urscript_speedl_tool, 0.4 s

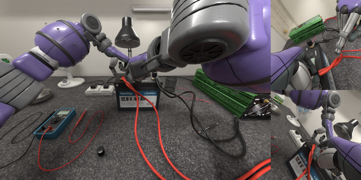R 11 133 276, 0 93 37, -48 -33 81, 0, tips 33 78 94, 29 110 122, 5 41 64, -10 37 59. L -58 151 397, 2 100 -9, -97 0 -25, 0, tips 18 -36 107, 18 -56 109, 6 -46 62, -10 -43 56. Base. Head 0 29. Camera 345, 0 48 88, 100 0 0

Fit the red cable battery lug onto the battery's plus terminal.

speedl(in_tool([0.000, 0.000, 0.000, 0.00, 0.00, 0.00]), a=5) # right
rq_move(255) # right
set_thumb([0.000, 0.000, 0.000]) # right
set_index([0.000, 0.000, 0.000]) # right
set_middle([0.000, 0.000, 0.000]) # right
set_ring([0.000, 0.000, 0.000]) # right
speedl(in_tool([-0.003, -0.001, 0.011, 0.00, 0.01, -0.01]), a=5) # left
rq_move(255) # left
set_thumb([0.000, 0.000, 0.000]) # left
set_index([0.000, 0.000, 0.000]) # left
set_middle([0.000, 0.000, 0.000]) # left
set_ring([0.000, 0.000, 0.000]) # left
set_base([0.000, 0.000, 0.000])
set_head([0.00, 0.00])
